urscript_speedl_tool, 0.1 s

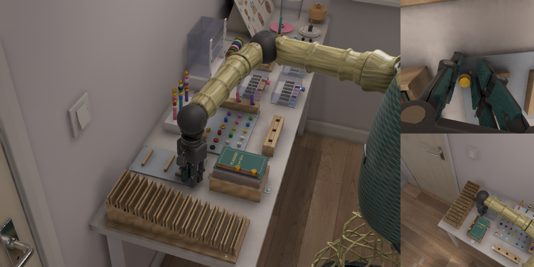R -12 1063 1074, 1 100 0, -74 0 67, 24. Base. Camera 1091, 1 64 77, 100 -1 0

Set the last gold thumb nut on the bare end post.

speedl(in_tool([0.000, 0.000, 0.000, 0.00, 0.00, 0.00]), a=5)
rq_move(254)
set_base([0.000, 0.000, 0.00])
